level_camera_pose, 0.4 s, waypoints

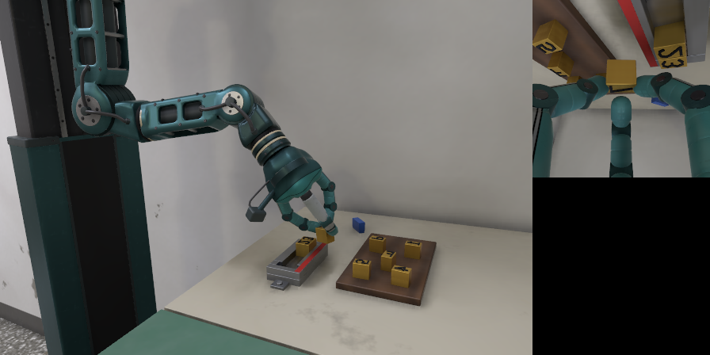R 95 227 638, 53 81 26, -21 -17 96, 15, tips 0 -21 152, 19 11 152, -4 3 145. Camera 1129, -1 22 98, 100 4 0
R524557409553581526479483596015t500500500i500500500m500500500

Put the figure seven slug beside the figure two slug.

R513558411544581539445490583001t500511495i487492494
